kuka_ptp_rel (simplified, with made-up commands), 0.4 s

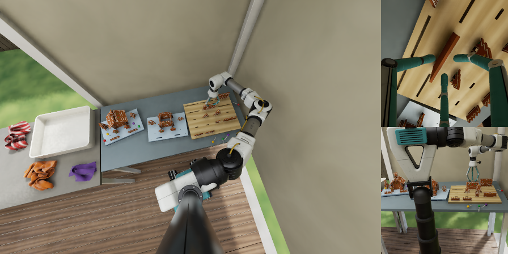R joints 63 62 -77 72 -99 76 19, 542 -448 103, 0 0 -100, -98 18 0, 41, tips 0 -27 199, 23 14 199, -23 13 199. Torso joints 525. Base. Camera 27 -34 1186, 33 -14 -93, -40 -92 0

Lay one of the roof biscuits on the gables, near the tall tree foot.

PTP_REL {A1 -0.93, A2 -0.31, A3 -0.17, A4 -0.55, A5 -0.10, A6 -1.13, A7 -0.18}
GRIP(31.9)
SET_thumb({thumb_x 0.0, thumb_y 4.3, thumb_z -0.1})
SET_index({index_x -4.4, index_y -2.5, index_z -0.3})
SET_middle({middle_x 4.3, middle_y -2.1, middle_z -0.1})
